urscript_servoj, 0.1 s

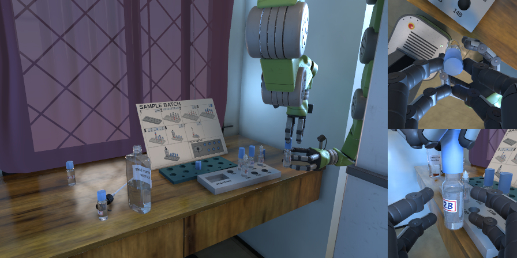R joints 52 -5 1 52 128 -148 13, 296 -125 851, 34 94 0, 94 -34 0, 43, tips 19 -29 146, 18 29 146, -18 29 146, -18 -29 146. L joints -58 -19 55 67 133 129 -46, 285 -125 932, 1 0 -100, 54 -84 1, 19, tips 18 18 147, 18 -17 147, -18 -8 144, -18 7 144. Torso joints 836. Base. Camera -347 646 1206, 85 -47 -25, -48 -88 1
servoj([0.9007, -0.0937, 0.0153, 0.9043, 2.2283, -2.5827, 0.2252]) # right
rq_move(169) # right
set_thumb([0.019, -0.029, 0.146]) # right
set_index([0.018, 0.029, 0.146]) # right
set_middle([-0.018, 0.029, 0.146]) # right
set_ring([-0.018, -0.029, 0.146]) # right
servoj([-1.0084, -0.3331, 0.9609, 1.1757, 2.3251, 2.2523, -0.7977]) # left
rq_move(216) # left
set_thumb([0.018, 0.018, 0.147]) # left
set_index([0.018, -0.017, 0.147]) # left
set_middle([-0.018, -0.008, 0.144]) # left
set_ring([-0.018, 0.007, 0.144]) # left
set_torso([0.836])
set_base([0.000, 0.000, 0.0000])

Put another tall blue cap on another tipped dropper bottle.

set_thumb([0.019, -0.030, 0.146]) # right
servoj([-1.0123, -0.3240, 0.9560, 1.1727, 2.3331, 2.2490, -0.7929]) # left
rq_move(246) # left
set_thumb([0.018, 0.014, 0.146]) # left
set_index([0.018, -0.011, 0.145]) # left
set_middle([-0.018, -0.012, 0.146]) # left
set_ring([-0.018, 0.010, 0.145]) # left
set_base([0.000, 0.000, -0.0001])
